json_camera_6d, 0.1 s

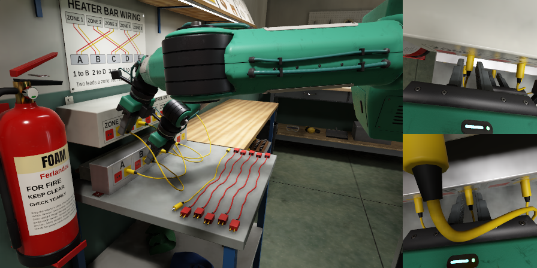R -181 89 940, -49 75 44, 38 -27 88, 23. L -236 -15 816, -48 75 45, 39 -27 88, 23. Base. Camera 424, 3 -95 -30
{"right": {"position": [-0.181, 0.089, 0.940], "rotation": [-0.782, -0.603, 0.156, 0.383, -0.267, 0.884], "gripper": 0.023}, "left": {"position": [-0.236, -0.015, 0.816], "rotation": [-0.784, -0.598, 0.164, 0.393, -0.274, 0.878], "gripper": 0.023}, "base": [0.000, 0.000, 0.000]}

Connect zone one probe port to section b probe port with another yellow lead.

{"right": {"position": [-0.167, 0.079, 0.933], "rotation": [-0.780, -0.604, 0.163, 0.391, -0.267, 0.881], "gripper": 0.023}, "left": {"position": [-0.227, -0.017, 0.811], "rotation": [-0.789, -0.594, 0.154, 0.381, -0.277, 0.882], "gripper": 0.023}, "base": [0.000, 0.000, 0.000]}
